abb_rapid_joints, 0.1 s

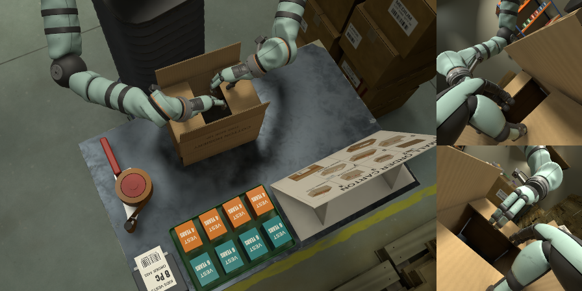R joints 41 33 -26 83 -123 87 111, 497 -112 1007, -5 20 -98, 26 95 18, 81, tips 16 -17 101, 18 89 104, 3 90 105. L joints 79 31 -91 66 -41 59 76, 465 -32 1011, -13 -30 -95, 24 92 -32, 33, tips 13 -17 105, 18 -63 106, 3 -63 105. Torso joints 365. Base. Camera 948 -412 2092, -29 23 -93, 58 82 2
T_ROB_R: MoveAbsJ [40.8,32.8,-26.0,83.1,-122.6,87.5,110.8], vmax, fine, tool0;
T_ROB_R: g_MoveTo 80.6;
T_ROB_R: Set_thumb [16.5,-16.8,100.7];
T_ROB_R: Set_index [17.7,88.8,104.3];
T_ROB_R: Set_middle [3.4,89.9,105.3];
T_ROB_L: MoveAbsJ [79.4,31.0,-91.0,66.4,-41.4,59.5,75.6], vmax, fine, tool0;
T_ROB_L: g_MoveTo 33.5;
T_ROB_L: Set_thumb [13.1,-17.0,104.5];
T_ROB_L: Set_index [17.9,-63.3,105.6];
T_ROB_L: Set_middle [3.2,-62.9,105.5];
Set_torso [365.1];
Set_base [0.0,0.0,0.0];

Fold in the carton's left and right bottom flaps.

T_ROB_R: MoveAbsJ [40.9,32.1,-26.3,82.3,-122.7,87.0,110.5], vmax, fine, tool0;
T_ROB_R: g_MoveTo 78.6;
T_ROB_R: Set_thumb [13.8,-1.0,105.3];
T_ROB_R: Set_index [17.6,89.0,104.8];
T_ROB_R: Set_middle [3.4,89.8,104.9];
T_ROB_L: MoveAbsJ [77.2,31.0,-89.1,64.7,-40.2,61.5,72.3], vmax, fine, tool0;
T_ROB_L: g_MoveTo 31.5;
T_ROB_L: Set_thumb [13.3,-18.4,104.5];
T_ROB_L: Set_index [18.1,-63.8,105.5];
T_ROB_L: Set_middle [3.3,-62.9,105.5];
Set_base [0.1,0.1,0.0];
